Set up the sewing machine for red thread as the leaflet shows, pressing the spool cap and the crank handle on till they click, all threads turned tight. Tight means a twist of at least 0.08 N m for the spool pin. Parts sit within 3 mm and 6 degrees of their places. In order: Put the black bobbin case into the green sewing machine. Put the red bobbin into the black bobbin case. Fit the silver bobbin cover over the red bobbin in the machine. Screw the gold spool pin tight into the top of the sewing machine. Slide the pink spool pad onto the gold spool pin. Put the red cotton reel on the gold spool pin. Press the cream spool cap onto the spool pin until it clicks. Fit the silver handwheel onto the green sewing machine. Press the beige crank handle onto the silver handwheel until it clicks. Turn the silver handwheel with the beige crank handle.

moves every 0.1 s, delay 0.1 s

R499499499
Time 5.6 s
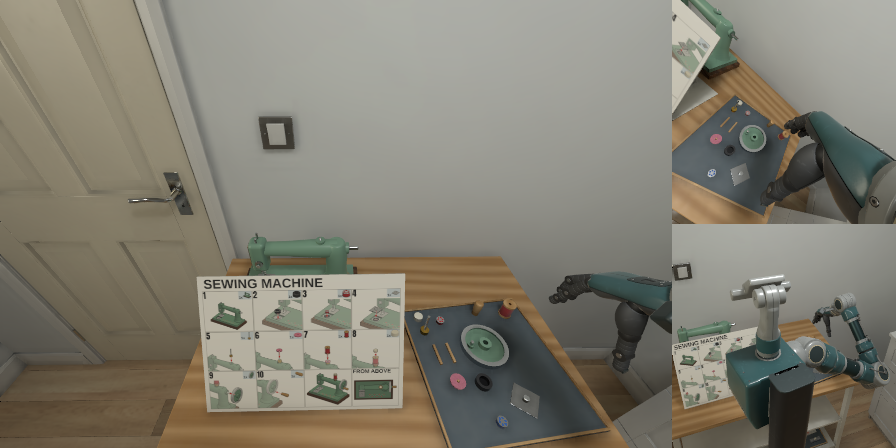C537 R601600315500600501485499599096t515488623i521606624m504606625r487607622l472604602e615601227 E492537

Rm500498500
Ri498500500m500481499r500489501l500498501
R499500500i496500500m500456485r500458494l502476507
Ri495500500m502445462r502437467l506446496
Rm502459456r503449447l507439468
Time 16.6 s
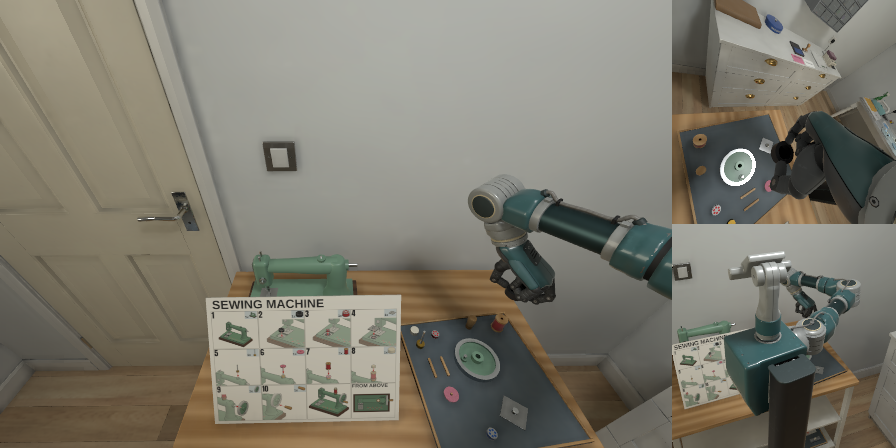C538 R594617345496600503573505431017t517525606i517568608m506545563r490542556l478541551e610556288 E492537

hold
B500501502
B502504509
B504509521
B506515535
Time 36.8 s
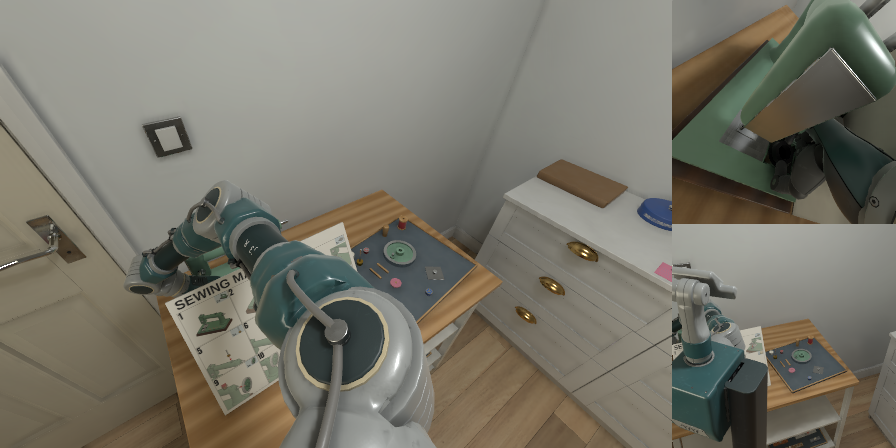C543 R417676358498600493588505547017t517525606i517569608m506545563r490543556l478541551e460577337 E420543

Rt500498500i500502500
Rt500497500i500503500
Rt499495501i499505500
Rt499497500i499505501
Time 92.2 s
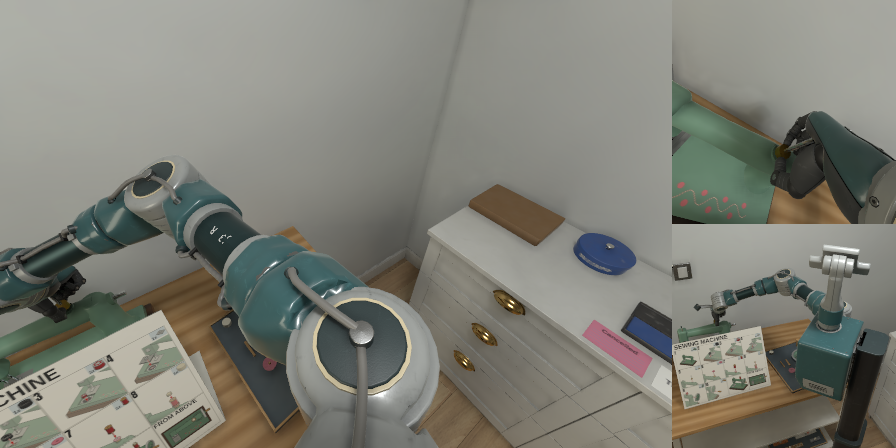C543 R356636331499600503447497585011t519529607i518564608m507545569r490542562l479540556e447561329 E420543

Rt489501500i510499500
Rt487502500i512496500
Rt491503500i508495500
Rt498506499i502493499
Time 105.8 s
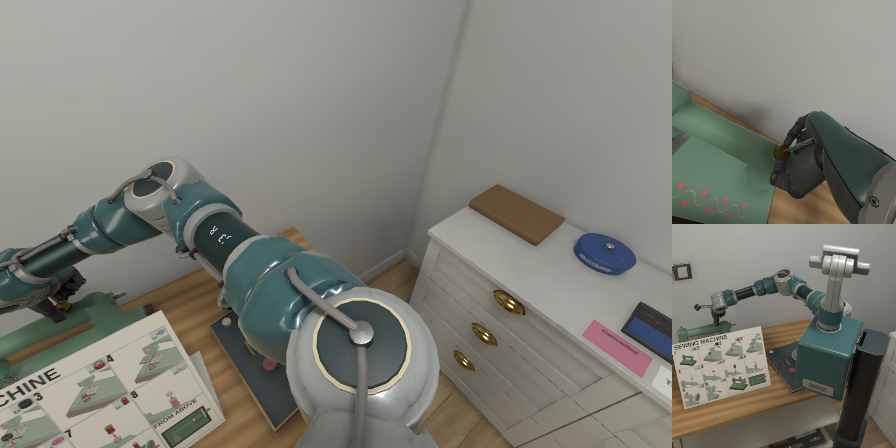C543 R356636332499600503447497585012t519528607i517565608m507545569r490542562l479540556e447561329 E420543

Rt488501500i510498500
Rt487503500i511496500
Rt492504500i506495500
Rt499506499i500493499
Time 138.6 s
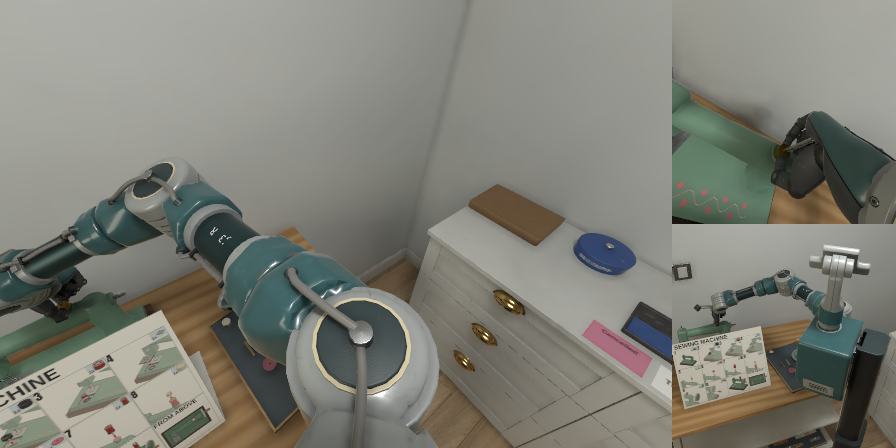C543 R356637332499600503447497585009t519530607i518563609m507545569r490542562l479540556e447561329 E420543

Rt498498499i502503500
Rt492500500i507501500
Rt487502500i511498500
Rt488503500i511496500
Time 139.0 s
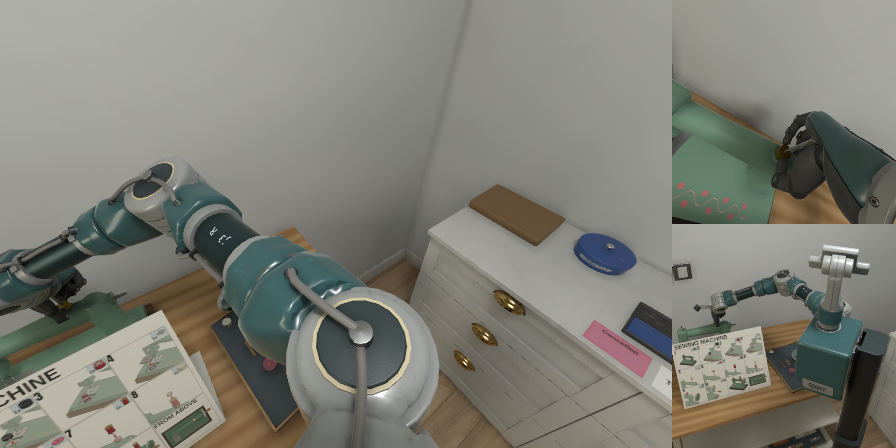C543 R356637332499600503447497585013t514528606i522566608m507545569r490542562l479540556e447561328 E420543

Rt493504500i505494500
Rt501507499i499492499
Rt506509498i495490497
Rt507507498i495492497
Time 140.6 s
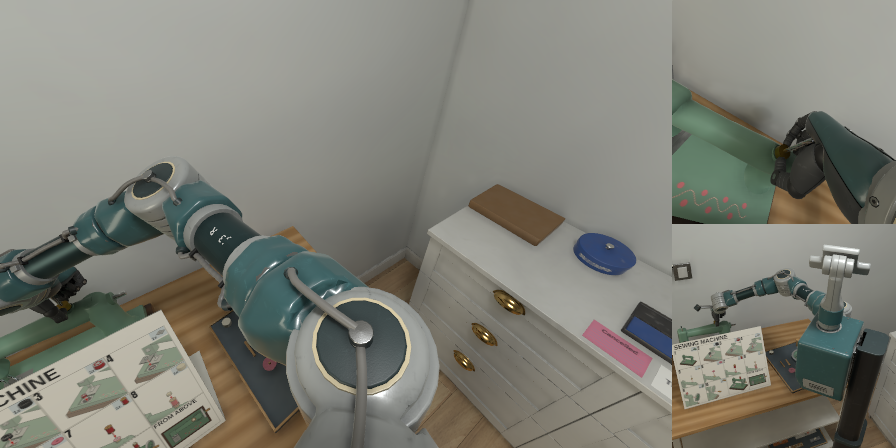C543 R356637332499600503447497585010t519530607i518563609m507545569r490542562l479540556e447561329 E420543

Rt495499500i505502500
Rt489501500i510499500
Rt487503500i512496500
Rt491504500i508495500
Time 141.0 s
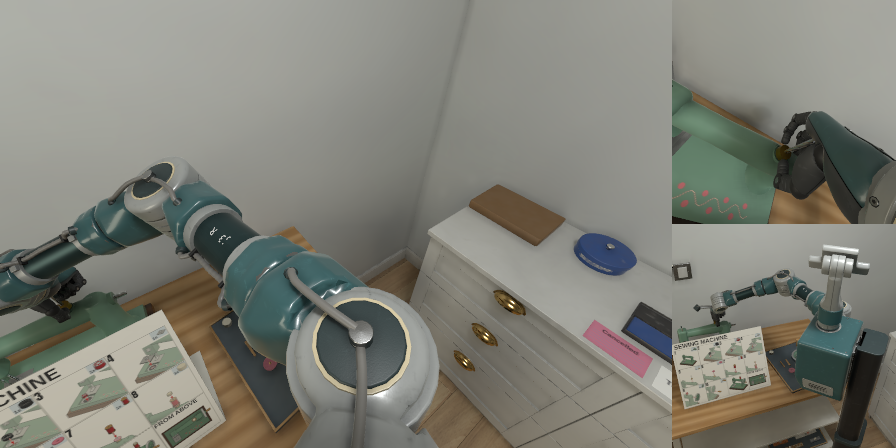C543 R356637332499600503447497585012t511528607i525566609m507545569r490542562l479540556e447561328 E420543

Rt498506499i501493499
Rt504508499i496491498
Rt506509498i494491497
Rt506506499
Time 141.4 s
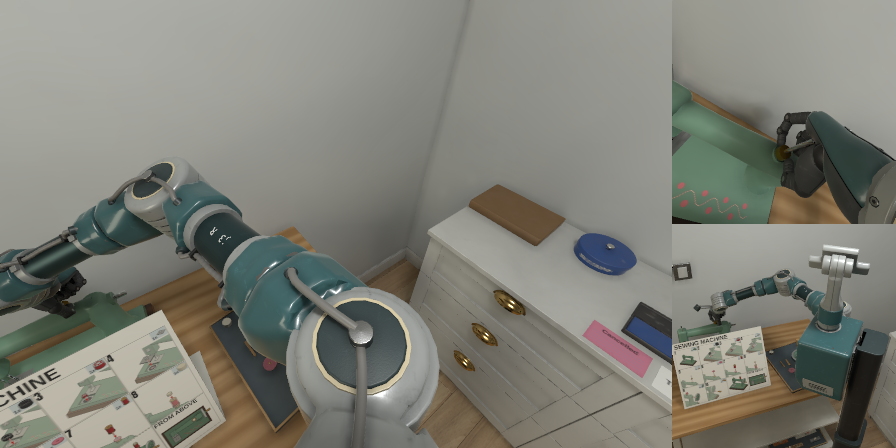C543 R356637332499600503447497585004t507534606i529559608m507545569r490542562l479540556e447561328 E420543

Rt507505498
Ri495494496
Rt508505497
Rt508505497i495494496
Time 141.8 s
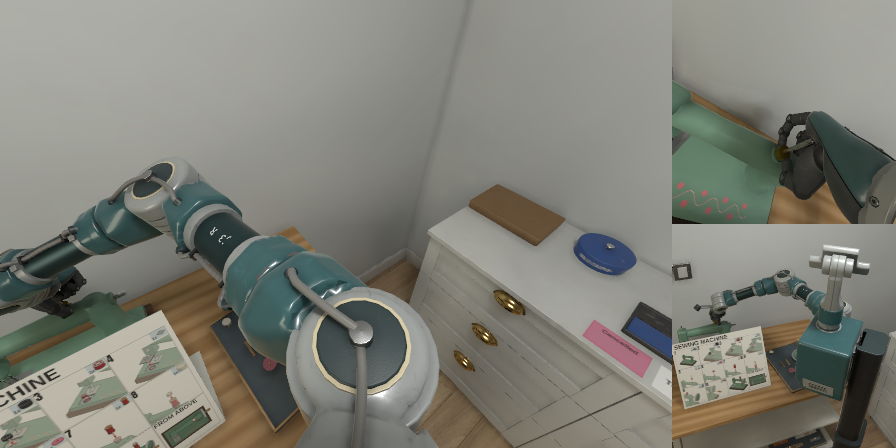C543 R356637332499600503447497585004t509533607i526560609m507545569r490542562l479540556e447561329 E420543

Rt508506496i495493496
Rt508506496i495493496
Rt508506496
hold
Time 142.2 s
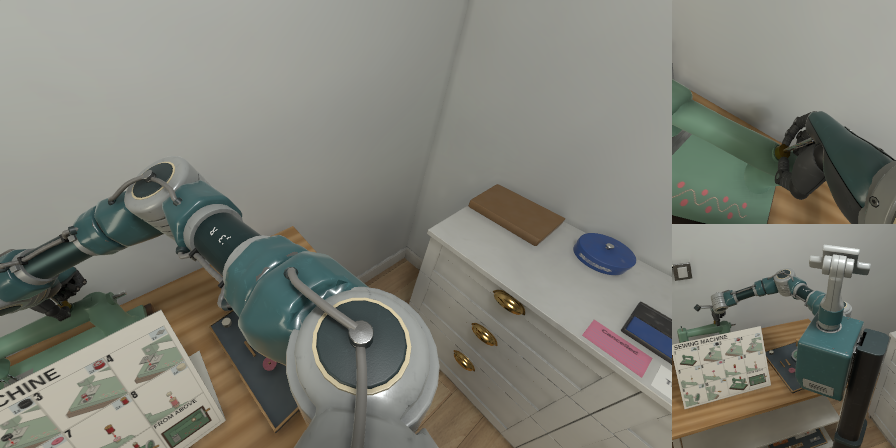C543 R356637332499600503447497585007t514532607i519562609m507545569r490542562l479540556e447561329 E420543

Rt503498499i500500499
Rt502497499i499504499
hold
Rt497498500i503503500
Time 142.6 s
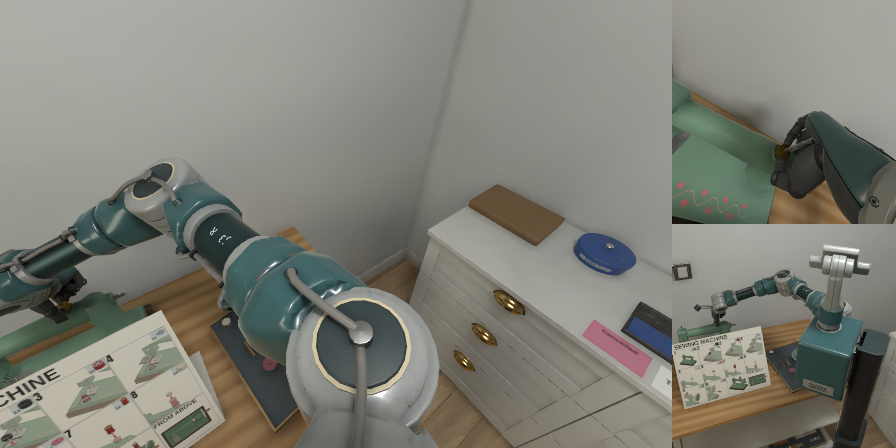C543 R356637331499600503447497585011t519529606i517565608m507545569r490542562l479540556e447561328 E420543

Rt491500500i508500500
R502499499t487502500i512497500
Rt489503500i510495500
Rt495505500i504494500
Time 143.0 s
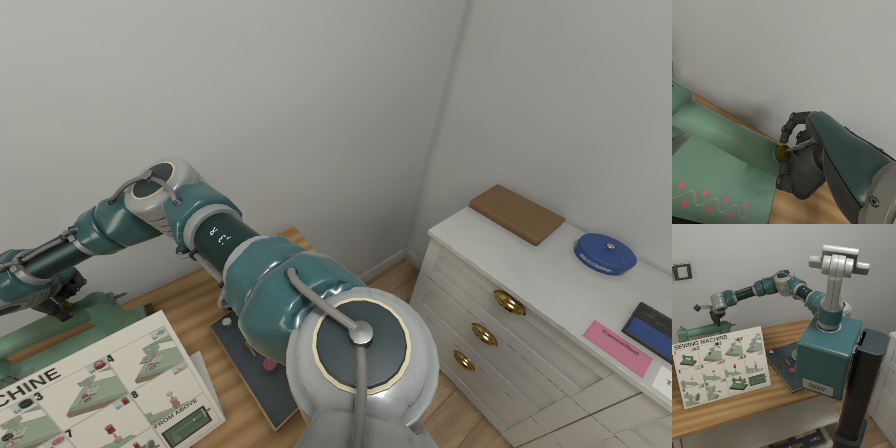C543 R356637331499600503447497585012t511528606i525565608m507545569r490542562l479540556e447561329 E420543

Rt502507499i498492498
Rt506510498i495491497
Rt507507498i495492497
hold
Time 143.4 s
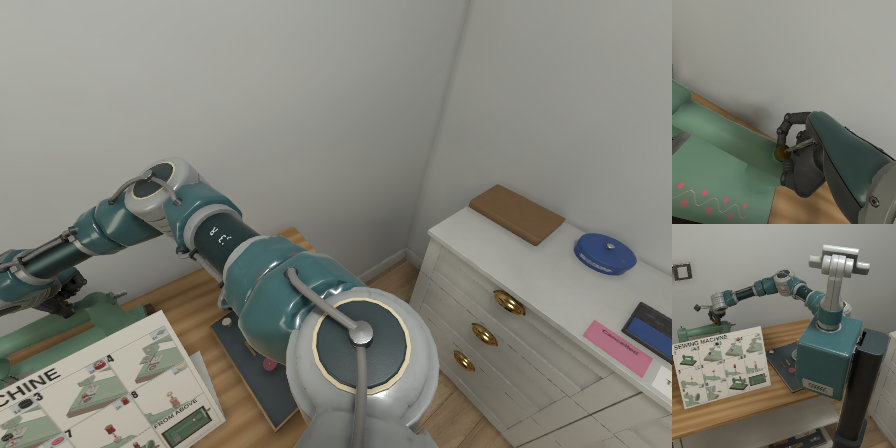C543 R356637332499600503447497585003t507534607i528558608m507545569r490542562l479540556e447561329 E420543

Rt507505498i495494497
Ri494494496
Rt508505497i494494496
Rt508505496i494494496
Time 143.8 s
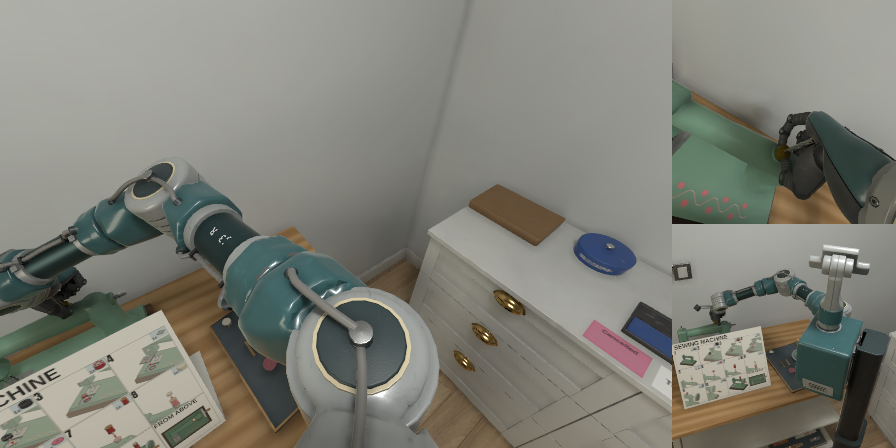C543 R356637331499600503447497585005t510533607i525561609m507545569r490542562l479540556e447561329 E420543

Rt508506496
Rt508506496i497492496
hold
Rt503498499i499499499
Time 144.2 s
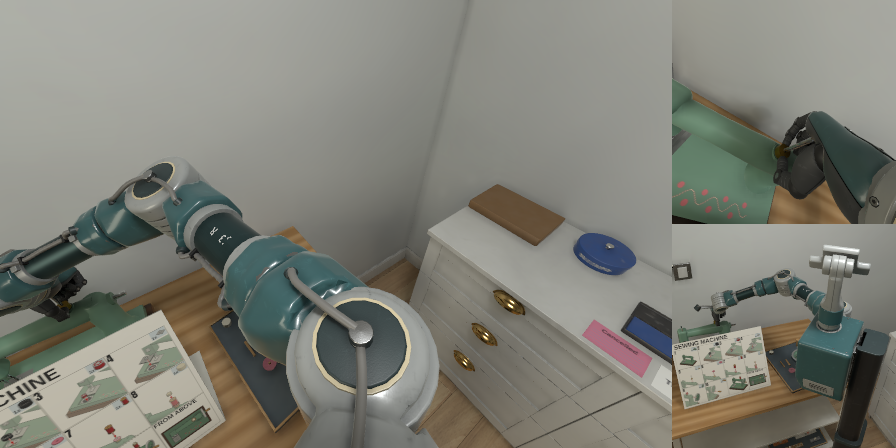C543 R356637332499600503447497585007t517532607i519563609m507545569r490542562l479540556e447561329 E420543

Rt502498499i499502499
Rt501497500i499504500
Rt499498500i501503500
Rt494499500i506501500
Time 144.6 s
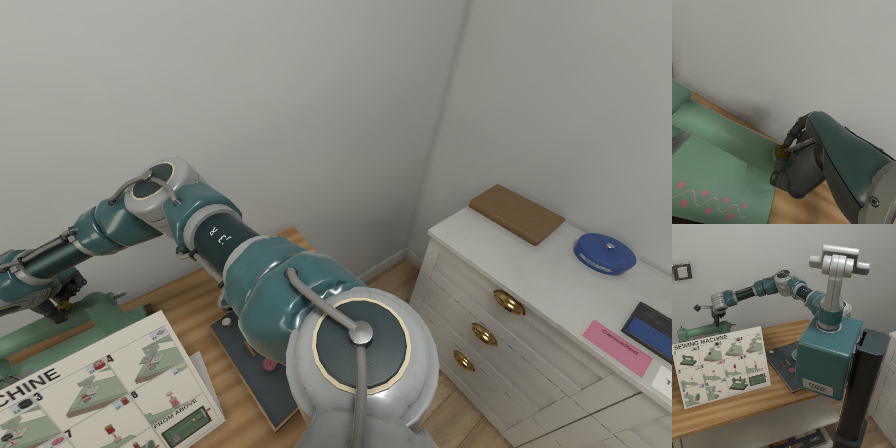C543 R356637331499600503447497585012t519528607i517565609m507545569r490542562l479540556e447561328 E420543

Rt488501500i510498500
Rt487503500i511496500
Rt492504500i507495500
Rt499506499i500493498
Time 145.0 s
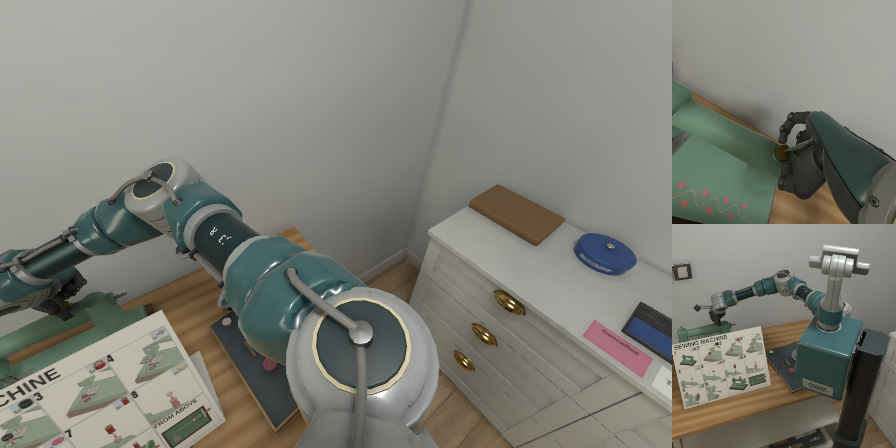C543 R356637331499600503447497585010t507530607i529563609m507545569r490542562l479540556e447561328 E420543

Rt505509498i496491497
Rt506509498i494491497
Rt506506499
Rt507505498i496494497
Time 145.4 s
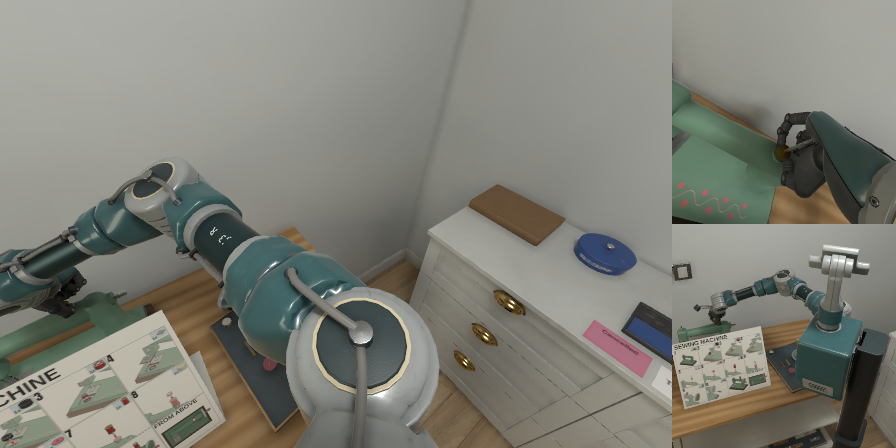C543 R356637331499600503447497585003t507534606i528558608m507545569r490542562l479540556e447561329 E420543

Ri496494496
Rt508505497i495494496
Rt508505497i494494496
Rt509506496i495493496
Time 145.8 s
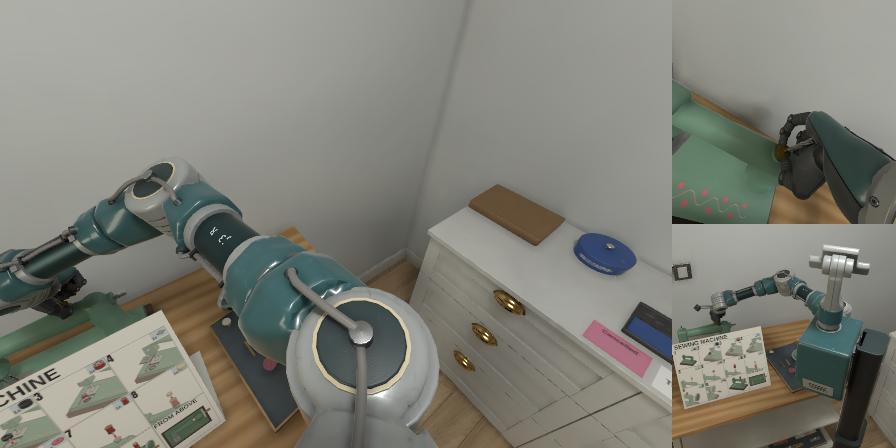C543 R356637331499600503447497585005t511533607i525561609m507545569r490542562l479540556e447561329 E420543

Rt508506496i496492496
Rt508506496i498492496
hold
Rt504498500i499502500
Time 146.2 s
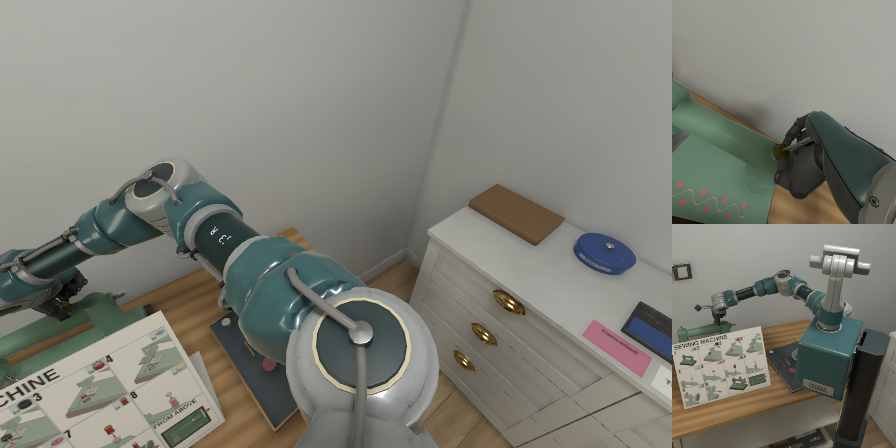C543 R356637332499600503447497585007t516532607i518562609m507545569r490542562l479540556e447561329 E420543

Rt504496500i499505500
Rt502496500
Rt497498499i504502499
R501499499t490501500i509499500
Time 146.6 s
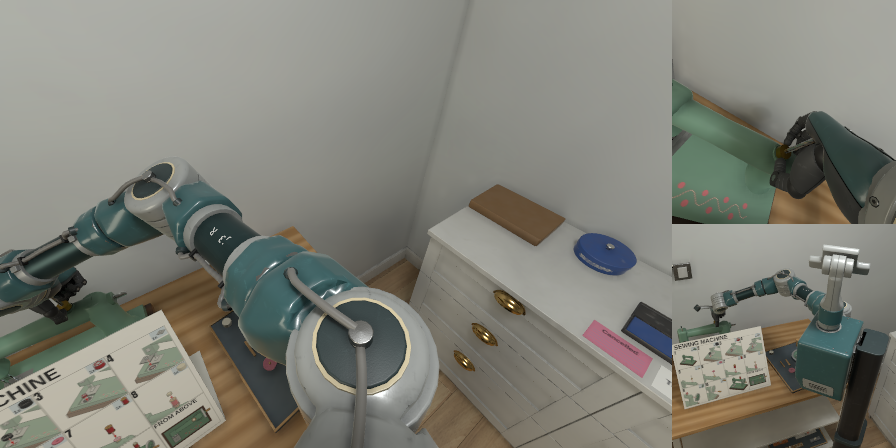C543 R356637331499600503447497585012t519528607i518566609m507545569r490542562l479540556e447561328 E420543

Rt487503500i511496500
Rt490503500i508495500
Rt497505500i503494499
Rt503508499i497492498
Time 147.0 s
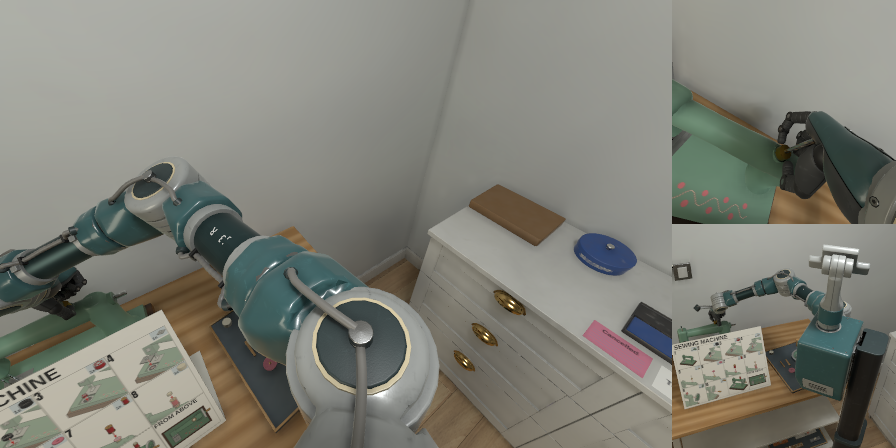C543 R356637332499600503447497585009t506530607i529563609m507545569r490542562l479540556e447561328 E420543

Rt506510498i495491497
Rt506507498
Rt507506498i496494497
Rt507505497i495494496
Rt508505497i494494496
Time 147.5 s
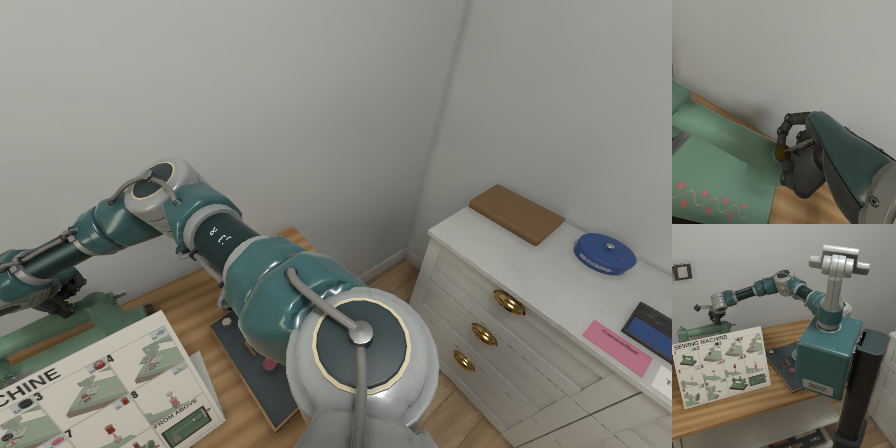C543 R356637331499600503447497585003t508534607i528559609m507545569r490542562l479540556e447561329 E420543

Rt509505497i494494496
Rt510505496i495493496
Rt510506496i496493496
Rt509506496i497493496
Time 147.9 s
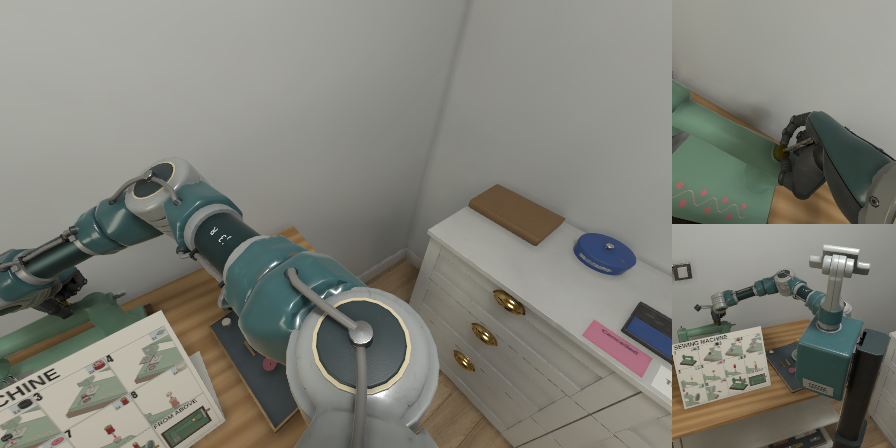C543 R356637332499600503447497585005t511533607i522561609m507545569r490542562l479540556e447561329 E420543

Rt508506496
Rt506505497i500494497
Rt506501498i500500499
Rt506496499i499505500
Rt506495500i499506501
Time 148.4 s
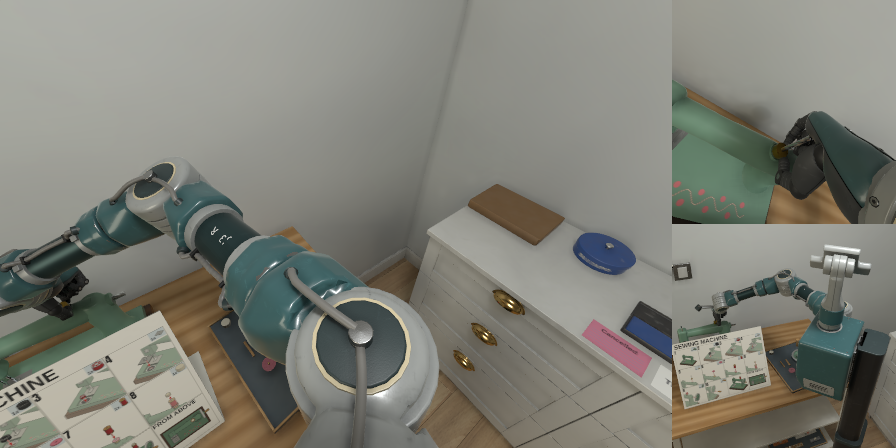C543 R356637332499600503447497585006t514532607i518560608m507545569r490542562l479540556e446562329 E420543

Rt505496500
hold
Rt499500500
Ri501500500
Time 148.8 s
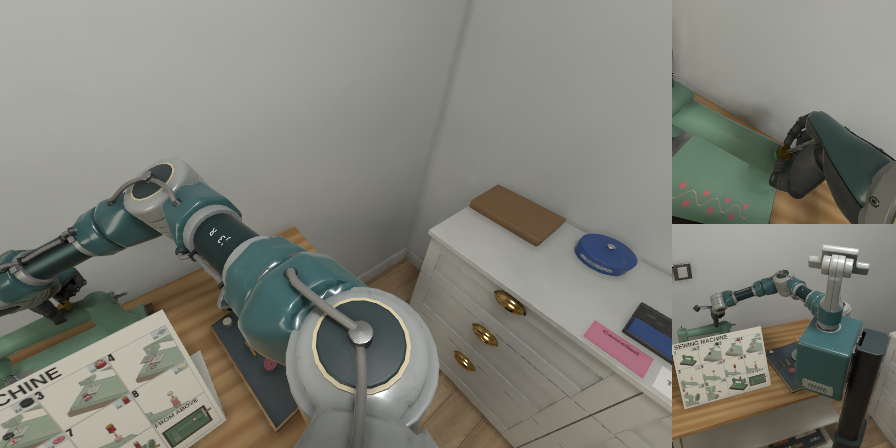C543 R356637332499600503447497585013t520528606i517566609m507545570r490542562l479540556e447562328 E420543

Ri500500499m500500501
Rt499499500i500501499m500499504r500500502l500500502
Rt499499500l500499503
R501498499t499498500i500502500m500499503r500500502
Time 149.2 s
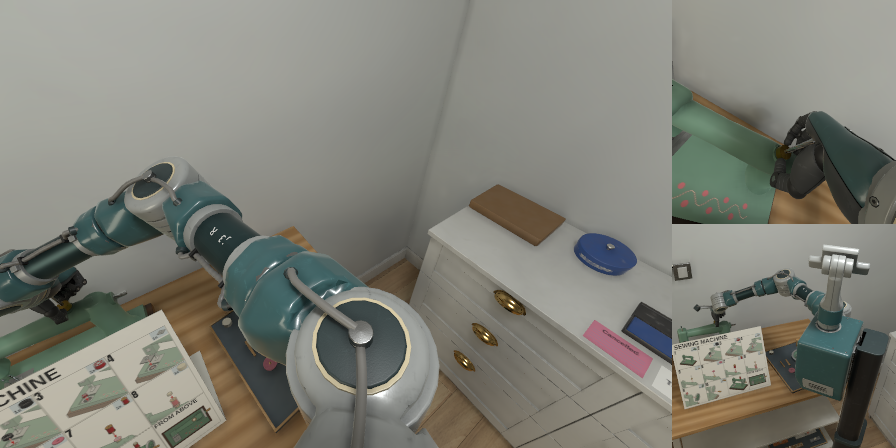C543 R356637331499600503447497585013t518527606i517566608m507545571r490542563l479540557e447561328 E420543

R501493499t499496500i500504500
R501487499r500499501
R501488498
R501491499r500499501
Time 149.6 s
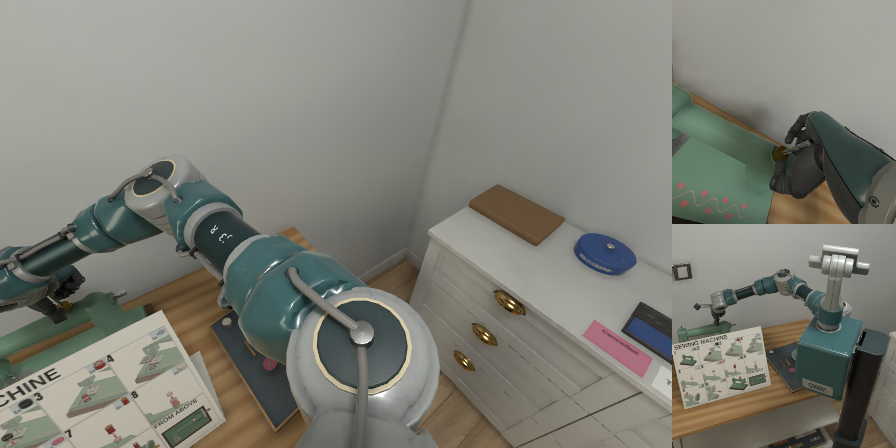C543 R356635332499600503447497585017t517524606i517569608m507544574r490541565l479539559e447560329 E420543

hold
R501498499
hold
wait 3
R502500498
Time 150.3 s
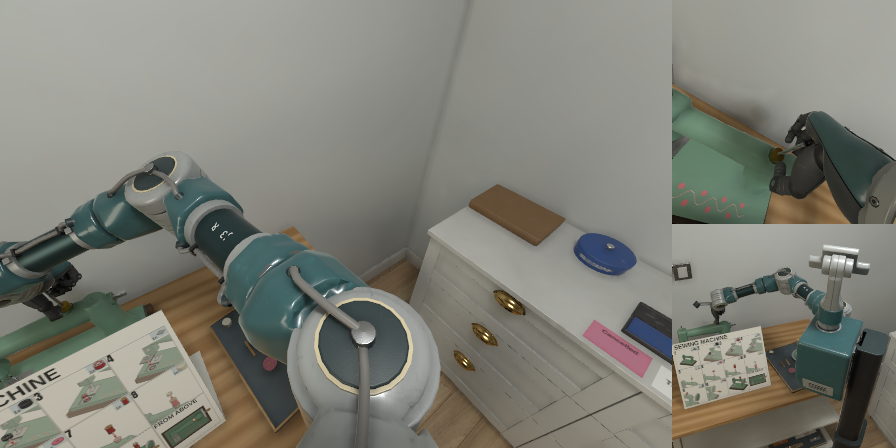C543 R356633331499600503447497585019t517523606i517571608m507544574r490540566l479539559e448559329 E420543

hold
R502499499
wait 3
Rt500498504i499503506m499500505
Rt501489513i500514514m499502521
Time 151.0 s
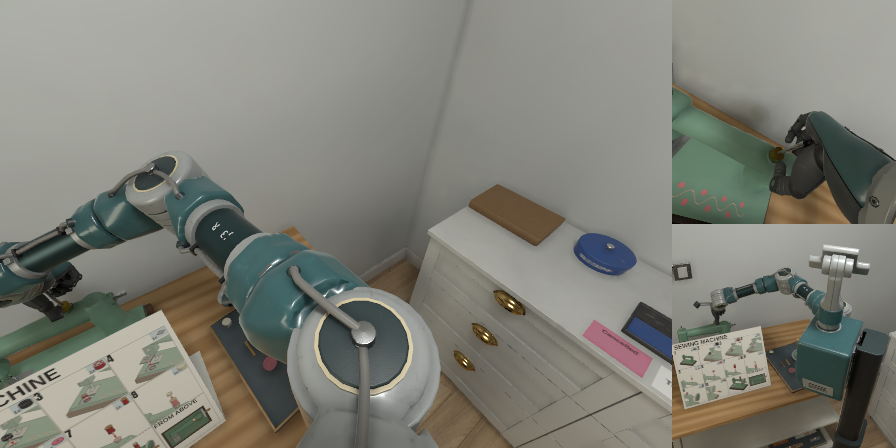C543 R356633331499600503447497585019t517523606i517571608m507544574r490540566l479539559e448559329 E420543

Rt502477517i501527516m498523542
Rt498470512i504529509m500555544
Rt499477504i505516502m501553528
Rt497488499i506506499m502537509
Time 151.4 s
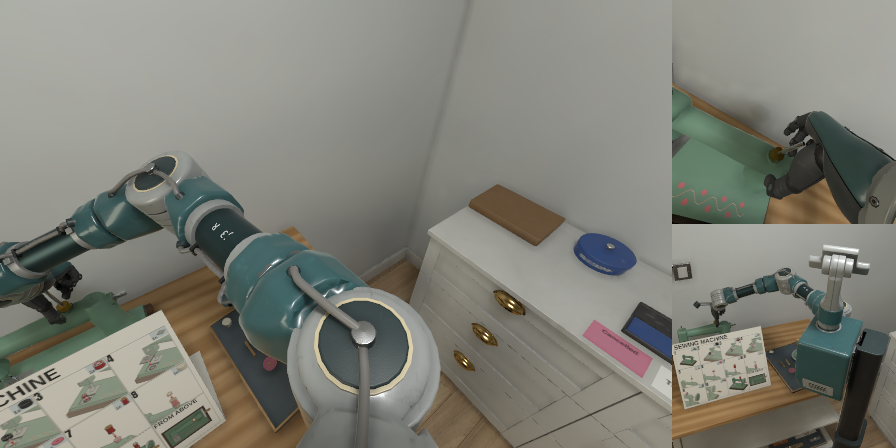C543 R356633331499600503447497585066t518501624i518599625m504565617r490540566l479539559e448559329 E420543

Rt499495498i504503499m501517500
Rt499497499
hold
Rt499508502i500494502m500498500
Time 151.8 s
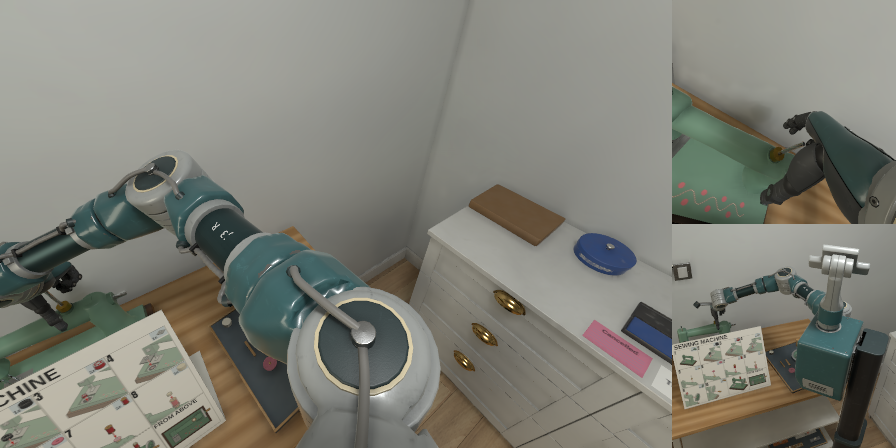C543 R356633331499600503447497585096t516488623i524606624m506605625r490540566l479539559e448559329 E420543

Rt500515502i500487502m500491500
Rt500517501i500485501m500488500
R500499498499500500500t500512500i500489500m500488500
Rt500510500i500491499m500488500
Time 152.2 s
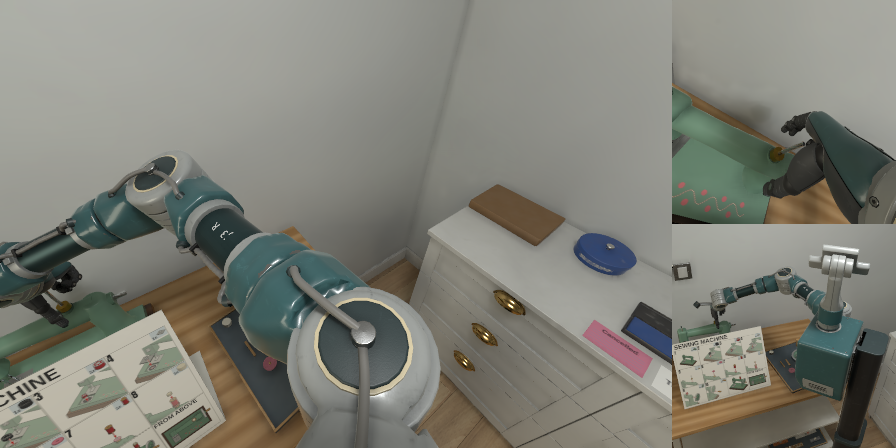C543 R356633331499600503447497585079t515501625i524593626m506597625r490540566l479539559e448559329 E420543

Rt500512500i500489500m500488500
Rt500515500i500489500m500488500
R501499498i500488500m500488500
Rt500509500i500489500m500488500
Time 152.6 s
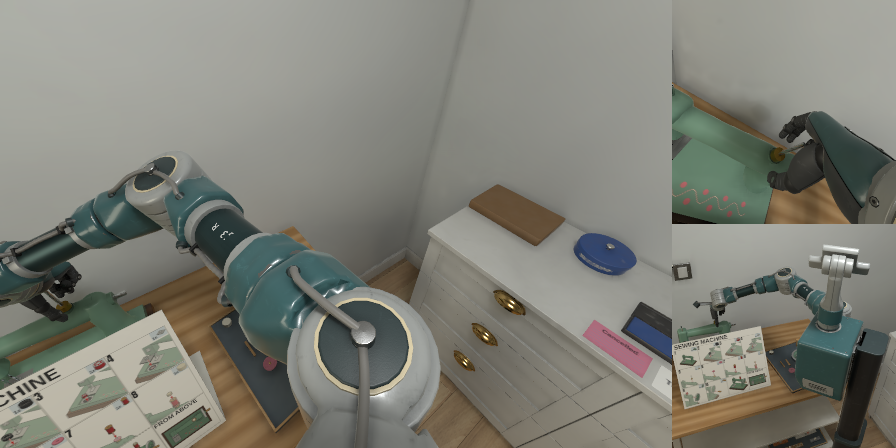C543 R356633331499600502447498585051t515515625i524580626m506582625r490540566l479539559e448560329 E420543

R500499498499500500500t500500499i500498500m500498500
Rt501511498i499494499m500495499r500500499l500500499
Rt500502500i500498500m500496500r500500501l500500501
R501500498500500499500t500507499i500494499m500494499r500500499l500500499
